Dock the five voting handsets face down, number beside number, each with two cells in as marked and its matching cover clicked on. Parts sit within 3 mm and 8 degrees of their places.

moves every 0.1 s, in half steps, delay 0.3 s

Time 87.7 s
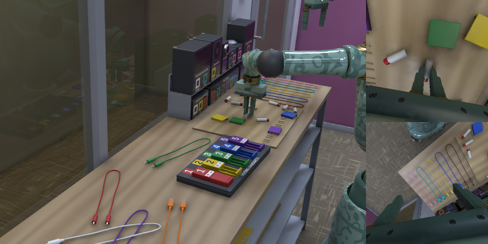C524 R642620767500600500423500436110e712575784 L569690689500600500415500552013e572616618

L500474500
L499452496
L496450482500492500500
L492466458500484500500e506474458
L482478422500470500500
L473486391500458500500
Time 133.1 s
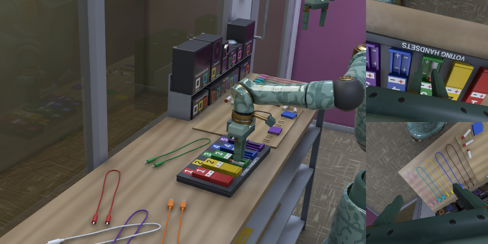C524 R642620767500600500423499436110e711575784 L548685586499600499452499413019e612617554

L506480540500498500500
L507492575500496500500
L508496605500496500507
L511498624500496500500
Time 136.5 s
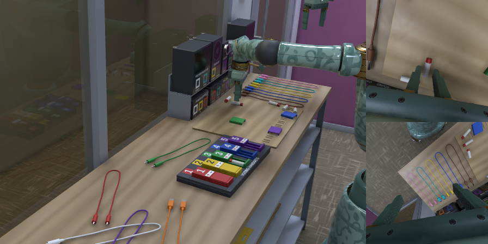C524 R642620767500600500423500436110e711575784 L561685717500600500469500405026e575615647

L501518499
L500510500500500500500
L500506500
hold
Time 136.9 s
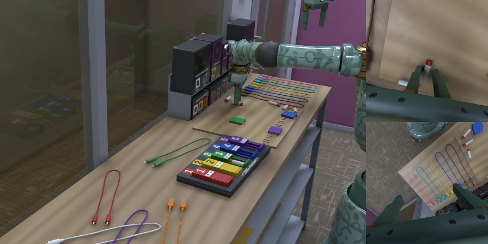C524 R642620767500600500423500436110e711575784 L561689717500600500469500405026e576618647

hold
L501498499500500500483
hold
hold
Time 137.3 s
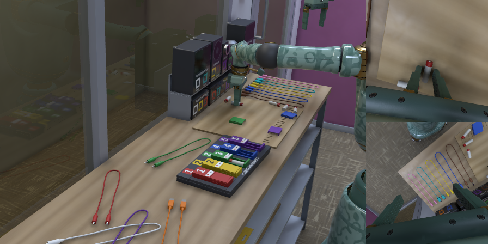C524 R642620767500600500423500436110e711575784 L561690717500600500469500405026e576618647

hold
hold
L501500499500500500495
L501500499500500500504
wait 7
L501500501
hold
hold
L501500499
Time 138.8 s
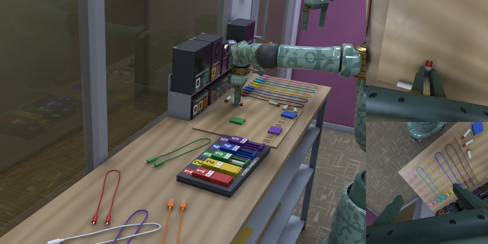C524 R642620767500600500423500436110e711575784 L561690717500600500469500405013e576618647

L501496499
L501476499
L500454497
L499452482
L497464460500502500500
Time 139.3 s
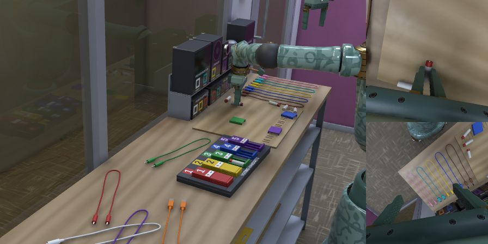C524 R642620767500600500423500436110e711575784 L561689717500600500469500405013e576618647

L495478426500504500500
L492486395
L490492374499504499500
L490496366499506499500
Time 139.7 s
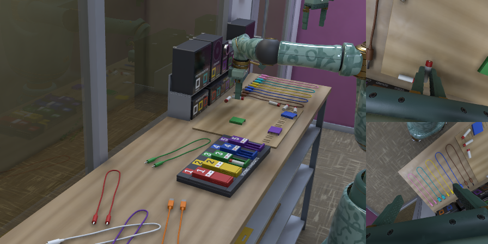C524 R642620767500600499423500436110e711575784 L561681711500600500468500405013e573613638

L490500366499506499500
L489500367499506499500
L490500366499506499500
L489500364499506499500
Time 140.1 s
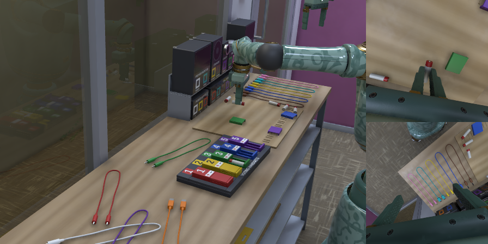C524 R642620767500600499423500436110e711575784 L558680686500600501465500406013e572612612

L489500364499506499500
L489500367499506499500
L490500366499506501500
L490498366499506501500
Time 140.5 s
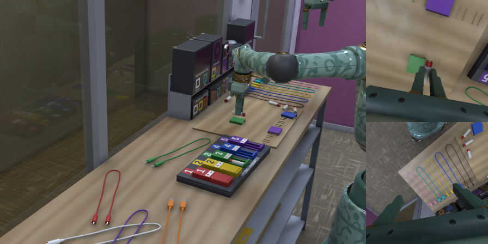C524 R642620767500600499423500436110e711575784 L556680659500600501461501408013e580613587

L489498367499506499500
L488500366499506499500
L488500366e571506438
L489500367499504501500e568510446
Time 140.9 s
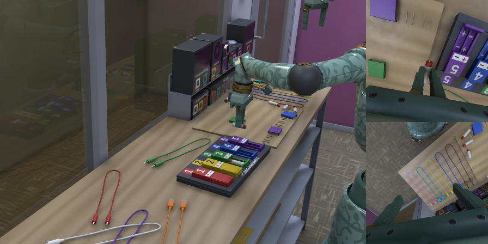C524 R642620767500600499423500436110e711575784 L553680628500600501456501410013e594615568

L489500373499506501500e561512456
L492502384e552508468
L495508412500504500500e534506480
L496512445e518502490
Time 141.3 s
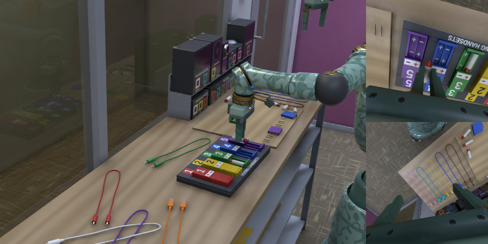C524 R642620767500600500423500436110e711575784 L550680604500600501454501411013e608616557

L496510476e507504496
hold
L500498500
hold
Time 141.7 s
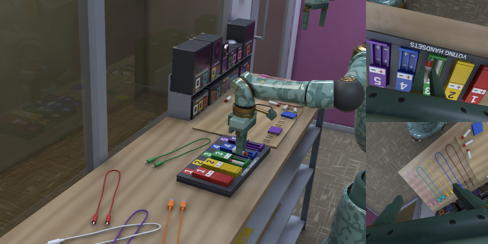C524 R642620767500600500423500436110e711575784 L549682588500600501451501413013e613617554

hold
L500504500
L500508500
L500512500
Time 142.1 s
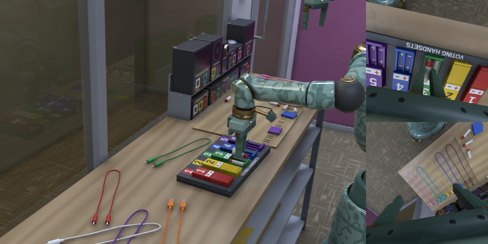C524 R642620767500600500423500436110e711575784 L549682587500600500451500413013e613617554

L500514500
L500514500499500501500
L501514499
L501514499
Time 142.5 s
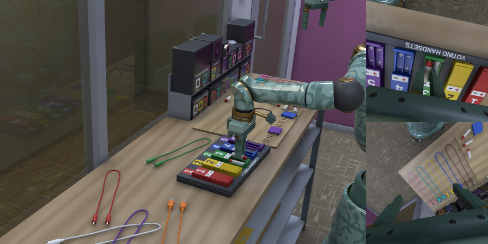C524 R642620767500600500423500436110e711575784 L548684587500600500451500413013e612617554

hold
hold
L500500500
hold
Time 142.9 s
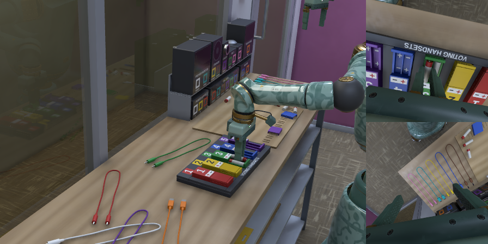C524 R642620767500600500423500436110e711575784 L548685587499600500451499413013e612617554

hold
hold
L500500500500500500510
L500500500500500500506
hold
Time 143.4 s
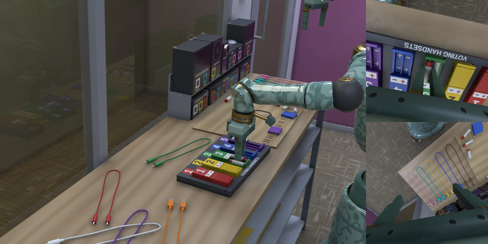C524 R642620767500600500423500436110e711575784 L548685587500600500451499413013e612617554

hold
hold
L501492499
L501480499
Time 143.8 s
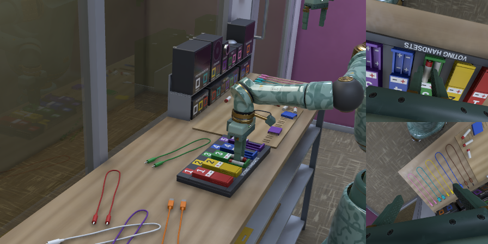C524 R642620767500600500423500436110e711575784 L548685587500600499451499413019e612617554

L497480492
L492488480
L492506480
L496520490
L501524499
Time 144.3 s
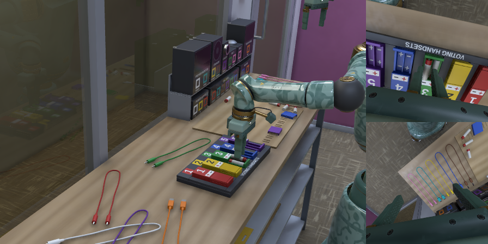C524 R642620767500600500423500436110e711575784 L548682586500600500451500413019e613617554

L501524499
L500520497
L500514500
hold
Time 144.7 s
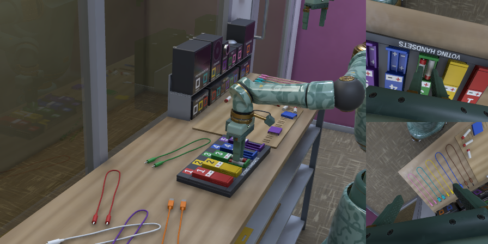C524 R643620767500600500423499436110e711575784 L547685584499600500451500413018e612617554

hold
L501494499
L501476501
L501470518
L506478540
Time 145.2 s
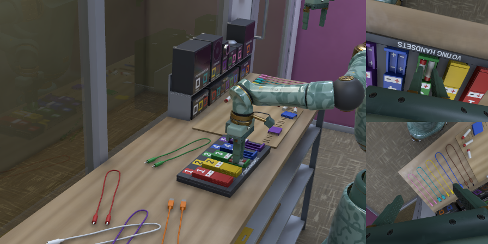C524 R642620767500600500423500436110e711575784 L547685584500600500451500413019e612617554

L510492575500498500500
L511498605501498499535
L514500624501498499500
L514498630500498500500
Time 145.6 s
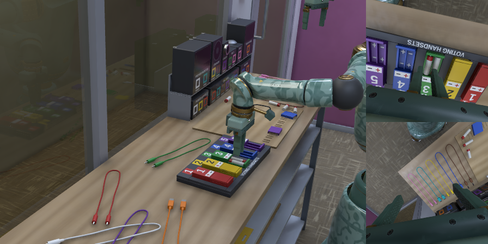C524 R642620767500600500423500436110e711575784 L548681596500600500452500412019e610616556

L514498633500498500500
L514500633500498500500
L515500634501498499500e429496571
L515500634501498499500e429492585
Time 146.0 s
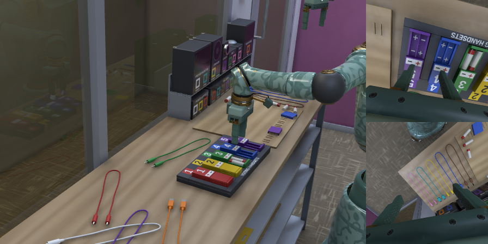C524 R642620767500600500423500436110e711575784 L551681619500600499453499412054e598615565

L512498632501498501500e435488590
L514500630501496501500
L512502626
L512508617501498499500
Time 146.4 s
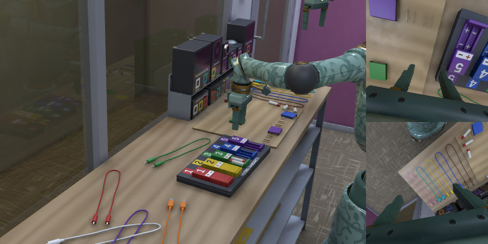C524 R642620767500600500423500436110e711575784 L554681647500600499455499411054e583614582

L511516588
L507520555
L503514523
L501504507
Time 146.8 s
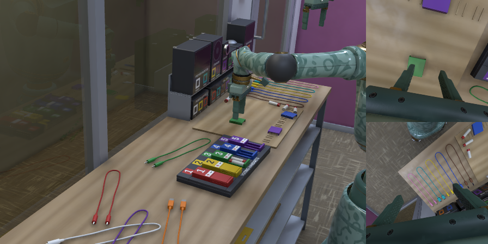C524 R642620767500600500423500436110e711575784 L557683671501600499456500410054e575613602

hold
hold
L499510499
L499520499
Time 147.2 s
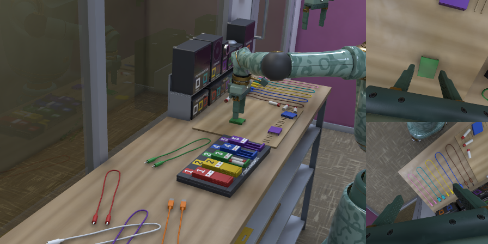C524 R642620767500600500423500436110e711575784 L557685674500600500456500410054e574614605

L499522499
L500516500
L500512500
hold
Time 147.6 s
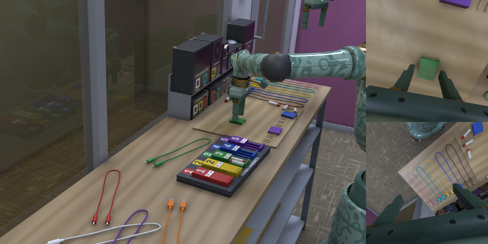C524 R642620767500600500423500436110e711575784 L557689674501600500456500410054e574616605

hold
L501500499
L501500499501500501481
hold
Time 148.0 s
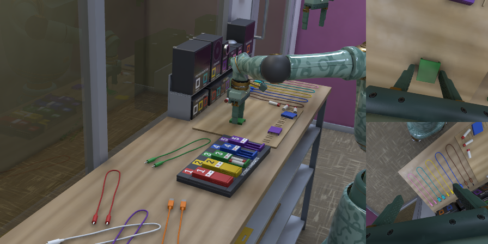C524 R642620767500600500423500436110e711575784 L557690674500600500456500410054e574617605

L500498500
hold
L500498500499500501493
hold
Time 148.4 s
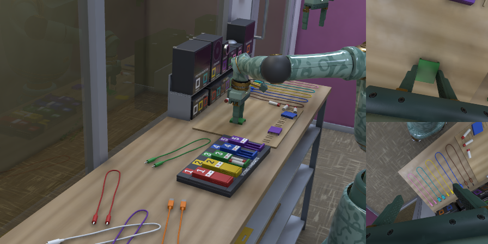C524 R642620767500600500423500436110e711575784 L557690674500600500456500410041e574617605

L501498499500500500500
hold
hold
L500476500
L500454497
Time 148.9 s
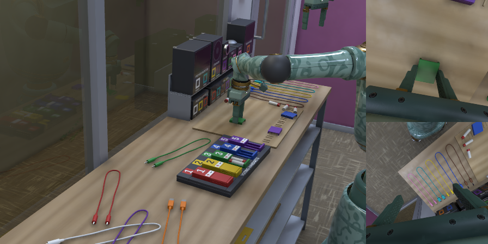C524 R642620767500600500423500436110e711575784 L557690674500600500456500410041e574617605

L500450483
L499464462501500501500
L493478425501500504500
L490488394501502504500
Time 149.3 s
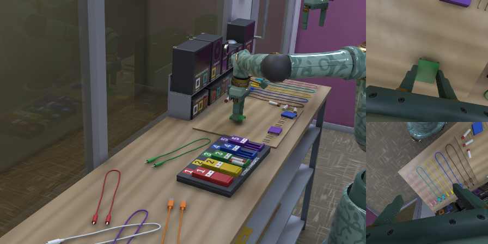C524 R642620767500600500423500436110e711575784 L557684673499600500456500410041e574614603

L489494376503502506500
L489498370503502506500
L489498370501502507500
L489498370501502507500
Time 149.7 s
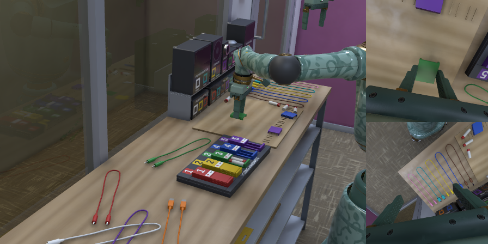C524 R642620767500600499423500436110e711575784 L555680656497600502455500410041e582614584

L489498367501502507500
L489500367503502506500e585508427
L488500366503502506500e586512437
L488500368503502506500e584512448
